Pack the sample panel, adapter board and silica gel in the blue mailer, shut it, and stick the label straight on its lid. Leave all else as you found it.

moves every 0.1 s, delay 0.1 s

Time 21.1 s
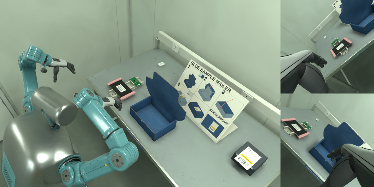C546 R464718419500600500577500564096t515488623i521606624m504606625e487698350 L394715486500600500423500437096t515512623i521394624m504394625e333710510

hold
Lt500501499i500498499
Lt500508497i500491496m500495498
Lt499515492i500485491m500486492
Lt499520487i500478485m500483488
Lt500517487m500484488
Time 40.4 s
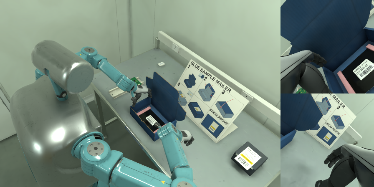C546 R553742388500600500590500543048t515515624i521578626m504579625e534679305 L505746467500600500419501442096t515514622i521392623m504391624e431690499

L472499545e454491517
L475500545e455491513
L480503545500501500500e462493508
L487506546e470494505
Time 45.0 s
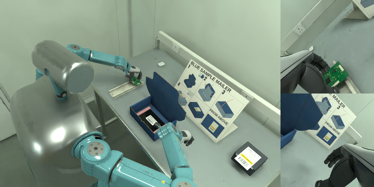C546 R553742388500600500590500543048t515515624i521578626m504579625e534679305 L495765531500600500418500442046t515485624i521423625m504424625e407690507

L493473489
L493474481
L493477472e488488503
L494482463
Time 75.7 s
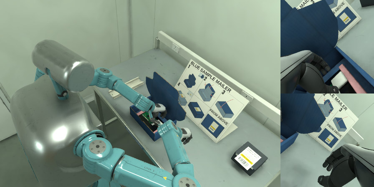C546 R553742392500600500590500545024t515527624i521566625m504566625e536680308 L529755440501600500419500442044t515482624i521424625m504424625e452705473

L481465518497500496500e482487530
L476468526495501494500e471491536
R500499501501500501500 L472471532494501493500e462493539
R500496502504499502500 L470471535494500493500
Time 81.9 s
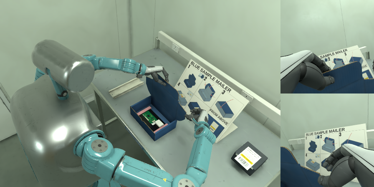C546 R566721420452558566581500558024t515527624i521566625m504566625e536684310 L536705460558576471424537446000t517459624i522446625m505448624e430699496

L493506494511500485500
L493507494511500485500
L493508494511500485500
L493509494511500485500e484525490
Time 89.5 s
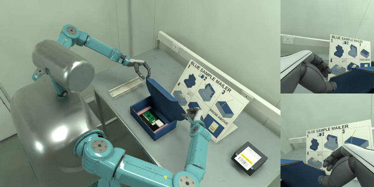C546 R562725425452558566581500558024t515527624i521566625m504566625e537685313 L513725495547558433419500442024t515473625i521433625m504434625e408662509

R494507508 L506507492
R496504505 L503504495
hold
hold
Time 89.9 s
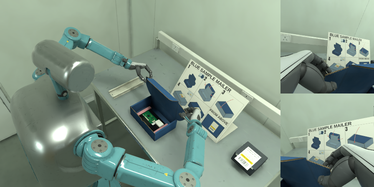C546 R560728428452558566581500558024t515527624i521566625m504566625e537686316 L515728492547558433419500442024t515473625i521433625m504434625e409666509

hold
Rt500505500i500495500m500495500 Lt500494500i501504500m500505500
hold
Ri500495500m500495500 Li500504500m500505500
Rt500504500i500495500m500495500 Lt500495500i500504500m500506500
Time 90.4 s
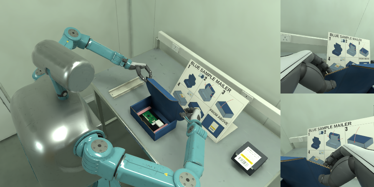C546 R560728428452558566581500558016t515531624i521562625m504562625e537686316 L515728492547558433419500442016t515468625i521437625m504438626e409666509

Rt500503500i500495500m500495500 Lt500495500i500504500m500505500
Rt500503500i500495500m500495500 Li500504500m500506500
Rt500504500i500494500m500495500 Lt500495500i500504500m500506500
Rt500504500i500495500m500495500 Lt500495500i500504500m500506500
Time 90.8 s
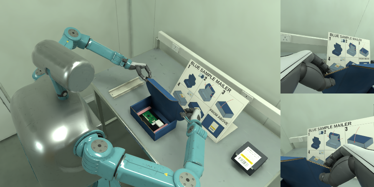C546 R560728428452558566581500558007t515534624i521556626m504556625e537686316 L515728492547558433419500442006t516463625i521441625m504444626e409666509

Rt500504501i500495500m500495500 Lt499495499i500504500
Rt500504500i500498499 Lt500500499i500505500m500500499
Rt500504499i500495499m500498499 Li500505500
Rt502515494i499489495m500495497 Lt500498499m500503499
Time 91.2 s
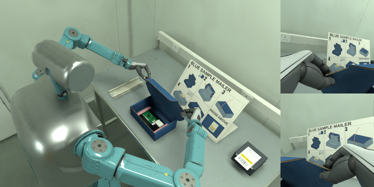C546 R561728427453558567581500558000t515537625i521553626m504553626e537686315 L515728492547558433419500442001t515462625i521446625m504446626e409666509

Rt503524489i498483492m501492495 Lt501487496i499505497m500506498
Rt503527487i498482491m501491495 Lt502476491i499510494m500509496
Rt503527487i497481491m501490495 Lt503469486i498515492m501511494
Lt503471487
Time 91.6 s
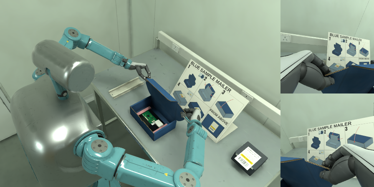C546 R560728427452558566581500558000t516539624i524550625m505552625e537686316 L515728492547558433419500442000t515460624i521447624m504447626e409667509

R500500500500502500500 L499500500500498500500m501512494
R498500499500505500500 L498501499500496500500i503516493
R495501497500506500500e501487496 L496501497500494500500
R494501497500507500500e498499493 L496501496500493500500
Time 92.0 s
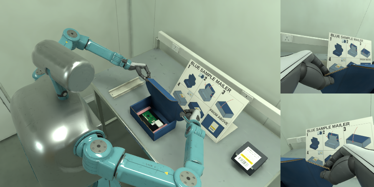C546 R560728427456558569584500554000t515539624i520551625m506552625e538684315 L514728492550558435421500439000t515459624i518447624m504447626e407668509

R493501497500508501500e494516490 L496501495499491500500
R492501498500511501500 L495501493499489500500
R491501498500513500500 L495501492500488500500
R490501498500515500500 L495501491500486500500
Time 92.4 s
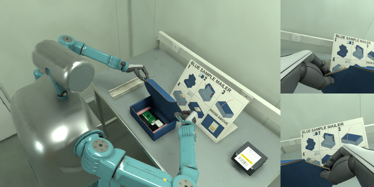C546 R558728426466558574591500542000t514539624i520551625m506552625e535688311 L512728490559558443431500428000t515459624i520448624m504446626e399679510

R488501499500517500500 L495501489499483500500
R486500501500518500500 L496501487499482500500
R485500502501519501500 L497500485500481499500t504473487i500514493m501514492e509517496
R484500504501519501500t506526488m499488494 L499500483500481499500
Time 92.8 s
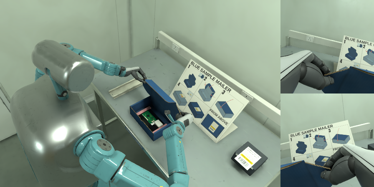C546 R554728425486558580598499518000t513540623i520551625m506553626e531699309 L510728488571558461451500413000t514459624i520448625m504446626e395689508

R484500506501519501500 L501500481499482499500
R484501508500518500500 L503499481499482499500
R485501508500518500500 L503499482499482499500
R485501509500517501500 L504500483499483499500
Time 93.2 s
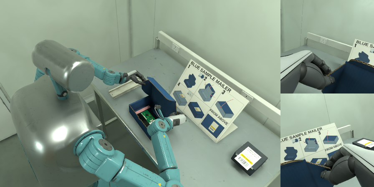C546 R550727426509557581599499489000t514540623i520551626m503552626e529709316 L509728483580558483479501402000t517459624i522446625m507447625e403696506

R487502509500516501500 L505500484499486500500
R490502507500511501500 L505500486499491500500t499473487e525508490
Rm502491495 Le514502495
L504500494500501499500
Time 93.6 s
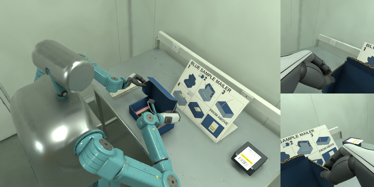C546 R547727428525557578595500469000t515539624i520552626m503550625e526717329 L510728480582558499499500400000t518459624i522446625m507447625e414702501

hold
Rt504526488m501493496 Lt499474488
R496501503t502513495i500490496m500497498 L503500495499503500500t499487495i499508497m498506497
R492501505499500500500t500499500i500501500m499500500 L503500495499505500500t500501500i500499500m500499500
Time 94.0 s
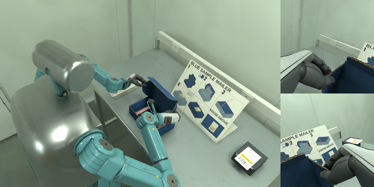C546 R547727428526557578595500469000t516539624i520552626m505550625e526717329 L510728480582558499499501400000t518459624i522446625m507447625e415703501

R489501506500499500500m500501500 L503500495499507499500
R489501506500497501500t500499500i500501500m500502500 L502500496500508499500t500502500i500499500m501498500
R491502504499494501500t500499500i500500499m500502500 L503500496500510500500t500502500i500499500m501498500
R494502504499490501500t499497500i499500499m500503500 L503500495500511500500t500503500i500498500m501497500
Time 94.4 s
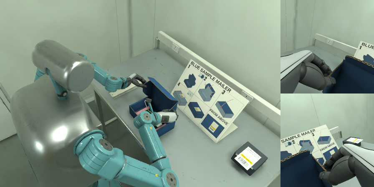C546 R543727429525557579596500470004t516536624i520557627m504553625e526719331 L510728479581558492490501400003t518462625i522443625m507445625e413702502

R494502502499487501500t499491500i500510499m500511500 L501501494499513500500t498509500i500491500m500490500
R492502500499484501500t499485499i501515498m500518500 L498501492499516500500t497516499i500484499m498489500e482488507
R491502498499483500500t499483499i502516497m500517500 L496501492500518500500t497517499i499482499m498488500
R492502497500482500500t500491500i502512496m500510500 L495500493500518500500t498510500i499485499m498491500
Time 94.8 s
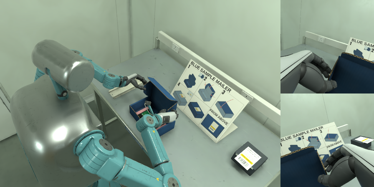C546 R540727430509557581599500489028t515525624i520571626m504566625e527716325 L510728476578558476471500404026t516473624i521430625m507435625e407698504

R494501497500481500500t500499500i502505497m500503500 L495501495500518500500t499503500i499491499m499494500
R497500498500481500500i502500499 L498500499500519500500t500499500m498497499
R500499499500483500500i502496500 L499500501499518500500i501500500
R502499500500485501500i501494501e507480487 L500500501499515500500t500499500i501504500m499500500
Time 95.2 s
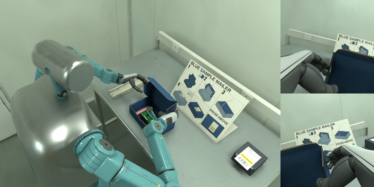C546 R537728428487558581599500516041t515521624i521581623m504572625e528709315 L508728474569558456446500416042t515479624i520417624m504427625e398693507

R501499500501489500500i501493501 L500500500500510500500i501506500
Ri501492501 L501499500500505500500i501508500
Ri501493501 Li501508501
R499500501i500494501 Li501508501
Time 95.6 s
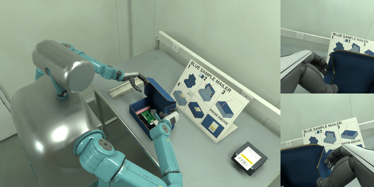C546 R537728428477557579596500528037t515521624i522574624m504572625e530704311 L507728474563558448437500423040t515479624i520421624m504427625e395690508

Ri500495501 Li501507501
Li501506500
Ri500498501 Li501505500
hold
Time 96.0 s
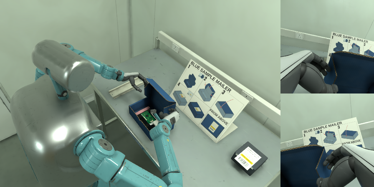C546 R537728428477557579596500528034t515521624i522570625m504572625e530703311 L507728474563558448437500423037t515479624i521427625m504427625e395690508

hold
Ri499500500
Ri499501500e498505501
Re493514501 Li500501500
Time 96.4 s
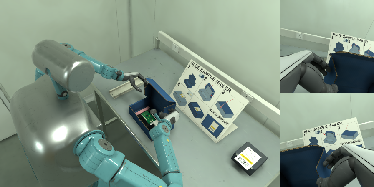C546 R537728428477557579596499528034t515522624i521570626m504572625e530703311 L507728474563558448436500423036t515479624i521428626m504427625e395690508

Ri500502500e488521502
Ri500502500e486524503
R500501501i500502500e484526504 Li500501500
Ri500502500e483527505 Li500500499
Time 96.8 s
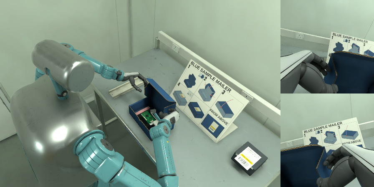C546 R537728428477557579596499528035t515522624i521571626m504572625e526711311 L507728474563558448436500423036t515479624i521428626m504427625e395690508

Re481527507
Re479527509
R502500497499497500500i501502500e486515503 L499500502500503500500
R507499492499493500500 L497499509500509500500i501501500
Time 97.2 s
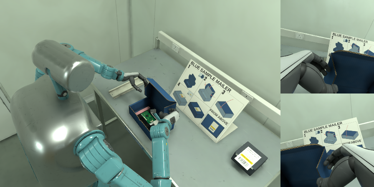C546 R537728428477557579596500529036t515522624i521572625m504572625e518722313 L507728474563558448436500423037t515479624i521427625m504427625e395690508

R512498487500488500500 L495498515500514500500i501501501
R515496484500485500500 L493496519500516500500
R516496485500486501500 L496496518499516500500
R517497489500488501500i500499500 L499495519499513499500
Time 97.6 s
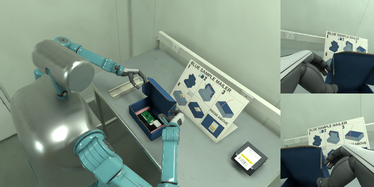C546 R542726422463558573589500546036t515522624i521574625m504572625e521714307 L505727480551558436422500438036t515479624i522427626m504427625e393681509

R517498492500489500500 L501496520500510499500i499500500
R518499495500489500500e506490499 L502497522501510500500e531459494
R520500499500487500500i500499500e510493512 L506498523501513501500i499500500e535475493
R522500505500485500500e507496510 L512501520500516501500e538492492
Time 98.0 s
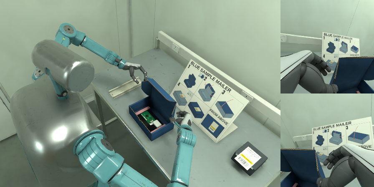C546 R549726419451557566580500560036t515522624i521573625m504572625e526705305 L505725488540557428412501452036t515479624i521427626m504427625e404660509

R521501512500484500500e511506535 L519504515500517501500e542507492
R517503518500484500500 L523504508500516501500e542515490
R509504522500486500500 L524504500500514501500e538520489
R503504523499489500500 L523504494500511501500e531521489
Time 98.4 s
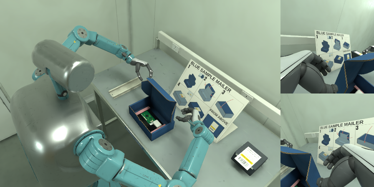C546 R557727424437557553564500577035t515522624i521572625m504572625e530707318 L513726493520557421403500475036t515479624i521428626m504427625e421661505

R498503521499492501500 L519504490500508500500e522519491
R493502517499495501500 L513503487499505500500e513512494
R488501511500498500500 L505501485e501504500
R485500507 L500499484e492499504
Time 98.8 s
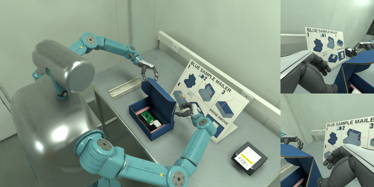C546 R555728432431557545555502583035t515522624i521572625m504572625e533708332 L519728488511557418401498486036t515479624i521428626m504427625e432669501

R485500505501500498500 L499500484501500499500e489501505
R486500506501500498500 L500500485502500498500e490502505
R487501506501500498500t501500501e496507498 L500500486501500497500e491502504
R490500505502500498500 L500500488501500497500t502499500e494502503
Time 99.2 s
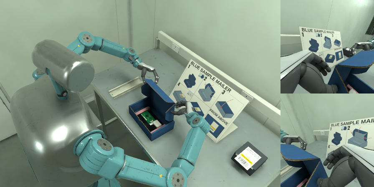C546 R549728435432558545555499583035t514521624i521572625m504572625e532709331 L519728482512558419401501486037t514479624i521428626m504427625e428669503

R494500503
Rt502501500
hold
Rt503501500 Lt503498501
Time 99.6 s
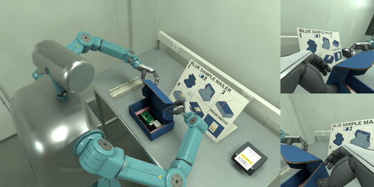C546 R547728435433558546555497583036t514521625i521572625m504572625e531711331 L519728480513558420401503486037t514479624i521428626m504427625e426670503

R497501499501500498500 L498501498501500499500
R492503495503500494500 L493503494504500495500
R487504492506500490500 L487504490506499490500t503498500
R483506490508500488500t502501500 L483506488508499487500
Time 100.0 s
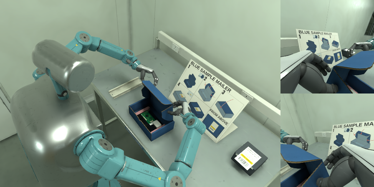C546 R545729434437561548555491583036t515521625i521572625m504572625e530711328 L517729479516560422401508486036t515479625i521428626m504427625e424670504

R481508489509500487500 L482508487509500486500
R482509489510500486500 L483509487509500486500
R483511489510500486500 L484510488509500486500
R484513490509500486500 L484512490509500485500t501500499
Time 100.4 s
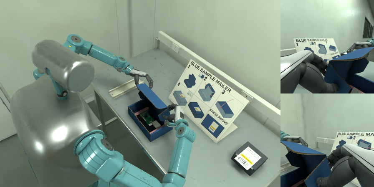C546 R538732430450565557551469581035t516522625i521573626m504572625e525715318 L510732474530565430405530488035t516477625i521427626m504427625e411677508

R485514491509500486500 L485514490509500485500
R486516492510500485500i499499500 L487516491509500486500
R486518492510500485500 L488517491509500486500t500501500
R488519493509500486500t499500500i499498500 L489518492509500486500i500501499
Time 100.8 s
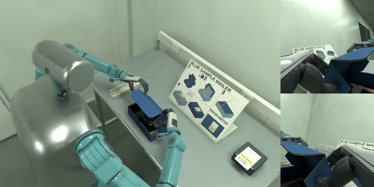C546 R532737426464566566542448575036t517522625i521573626m504572625e517721310 L504738470544567440414551494035t517477624i521427626m504427625e399690508

R490518494509500487500 L490518494508500486500t499501500
R492517496508500488500 L492517495508500487500
R494515497506500490500 L495514496506500490500i501501500
R497509498i500498499 L498508498t500499500i500501500m500501500
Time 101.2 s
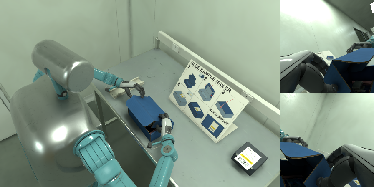C546 R529744424476563574531433567036t516521625i521572626m504572625e505730308 L501744468557564448426567501036t516479624i521428625m504427625e391704503

R500504500501500498500t499501499 Lt500497500
Ri501498499
L501501499500500500500i500501500m500501500
Rt499500500i501500500 Lt500497500i500502500
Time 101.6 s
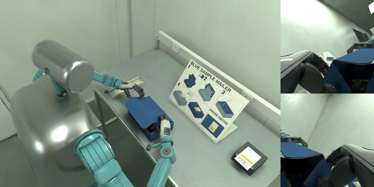C546 R528745424478563575528431566036t515521624i521572625m504572625e501733309 L500745468558563448427569502035t515478624i521428625m504428625e390707501

Rt501504500i500498500m500499500
hold
Ri499498500 Lt501498500i500501500
R501499499499501502500t500501500i500499500 Lt501499500
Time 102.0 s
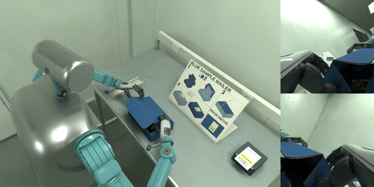C546 R529745424478563575528431566035t515522624i522572625m504572625e501733309 L500745468558563449428569502034t515478624i521428625m504429625e390707501

R504496497496503506500t500499500i501500500 Li499500500
R507493495493506510500t500498500i500501500m500501500e527474485
R510492494492508513500t500498500i500502500m500502500e535463483 Lt500499500i500501500
R510491494492508514500t500498500i500503500m500504500e531464488 Lt500501500i501500500
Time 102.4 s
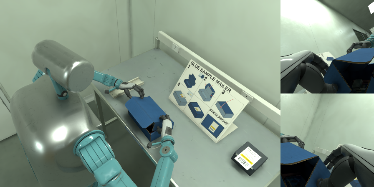C546 R530744422476566572539439569038t514520624i522573625m504572625e507727305 L500745468558563449428569502035t516478624i520427625m504429625e390707501

R509491498492507514500t500495500i500506500m500507500e518479496
R508492502492507514500t500489500i500511500m500511500
R509493505491508514500t501485500i499515500m500515500
R510494506490509514500t501482500i499517500m500517500 Lt500499500i500502500
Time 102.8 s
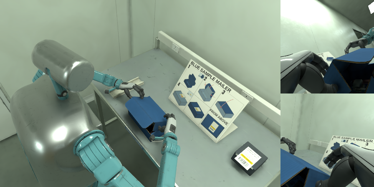C546 R534740422470568566557457570054t514513624i522582625m504581625e516718303 L501745468558563449428569502036t516478624i521427625m504429625e390707501

R510494507491509514500t500486500i500513500m500514500 Lt500498500
R510494507491509514500t500492500m500508500
R510494507491509514500t500497500 Lt501498500
R510494508491509514500i500501500 Lt501499500
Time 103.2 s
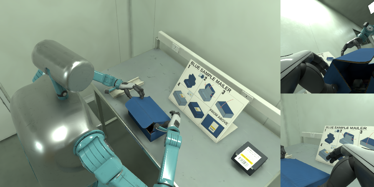C546 R538738424464570561573481566085t515497624i521597625m504597625e516722310 L501745468558563449428569502035t515478624i521427626m504428625e390707501

R509496509491508513500 Li500501500
R507498510491508513500
R505503513491508514500
R504507515491508514500 Lt500501500
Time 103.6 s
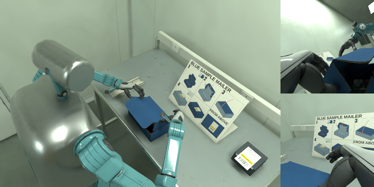C546 R541736428456569557582505557086t515496624i521598625m504597625e519722319 L501745468558563449428569502035t516478624i521427626m504428625e390707501

R503508516491508514500
R503508517491509514500
R504509517490508513500
R504510516490508513500 Lt500499500
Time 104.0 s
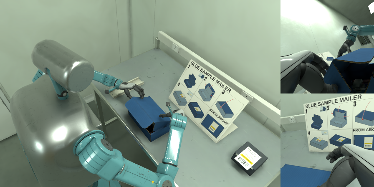C546 R542740435448566554585530544086t515496624i521598625m504597625e522723331 L501745468558563449428569502036t515479624i521427626m504428625e390707501

R501511514491508513500
R498513513492508513500
R496516510492508512500 L500500500
R494517507492507511500 L499500502499499501500
